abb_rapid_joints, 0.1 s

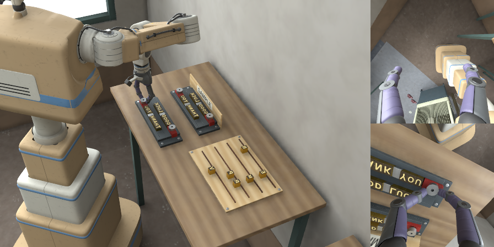R joints 83 42 -109 121 -72 -17 106, 291 -270 41, 1 0 -100, 48 88 0, 19, tips 0 -18 146, 0 18 147. L joints 136 41 -122 118 -74 28 -109, 347 299 276, 0 0 -100, 0 -100 0, 126, tips 0 75 146, 0 -74 147. Torso joints 547. Base. Camera -1051 -837 1239, 70 21 -68, 28 -96 0
T_ROB_R: MoveAbsJ [83.5,41.9,-109.3,120.7,-71.7,-17.3,105.7], vmax, fine, tool0;
T_ROB_R: g_MoveTo 19.1;
T_ROB_R: Set_thumb [0.0,-18.2,146.0];
T_ROB_R: Set_index [0.0,17.6,147.3];
T_ROB_L: MoveAbsJ [135.6,40.8,-122.3,117.6,-74.2,28.5,-108.7], vmax, fine, tool0;
T_ROB_L: g_MoveTo 126.1;
T_ROB_L: Set_thumb [0.0,74.6,146.0];
T_ROB_L: Set_index [0.0,-74.0,146.6];
Set_torso [546.6];
Set_base [0.0,0.0,0.0];

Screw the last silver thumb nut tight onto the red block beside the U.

T_ROB_R: MoveAbsJ [83.9,41.5,-109.4,120.6,-71.9,-16.5,97.7], vmax, fine, tool0;
T_ROB_R: g_MoveTo 26.4;
T_ROB_R: Set_thumb [0.0,-23.2,145.0];
T_ROB_R: Set_index [0.0,21.5,146.2];
T_ROB_L: MoveAbsJ [135.6,40.8,-122.4,117.5,-74.2,28.5,-108.8], vmax, fine, tool0;
Set_base [0.0,0.1,0.0];
